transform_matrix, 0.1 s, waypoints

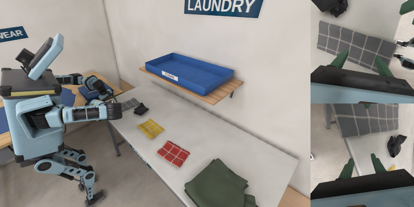R 390 -91 62, 58 8 -81, 82 -2 58, 51. L 480 40 82, 26 -22 -94, -96 -1 -26, 79. Base. Camera 138 -1071 860, 48 65 -59, 78 -62 -6
right matrix: -0.033 0.815 0.578 0.390 0.996 -0.018 0.083 -0.091 0.078 0.579 -0.812 0.062; gripper: 0.051
left matrix: -0.047 -0.964 0.260 0.480 -0.974 -0.013 -0.224 0.040 0.220 -0.264 -0.939 0.082; gripper: 0.079
base: 0.000 0.000 0.000

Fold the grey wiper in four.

right matrix: -0.044 0.819 0.572 0.375 0.994 -0.024 0.111 -0.055 0.104 0.573 -0.813 0.047; gripper: 0.063
left matrix: 0.017 -0.880 0.474 0.399 -0.972 -0.126 -0.199 0.080 0.235 -0.458 -0.857 0.068; gripper: 0.069
